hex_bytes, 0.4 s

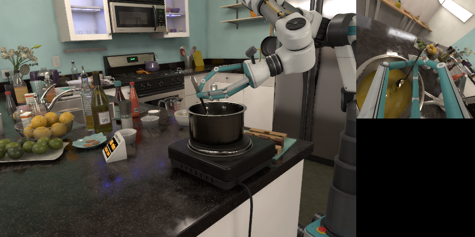R 57 146 754, -93 34 11, 7 -13 99, 0, tips 0 -8 198, 3 2 198, -3 2 199. Base. Camera 371, -2 28 96, 100 5 0

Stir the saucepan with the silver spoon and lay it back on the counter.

8587A485B8068F8887C37800800800800800800800800800800800800
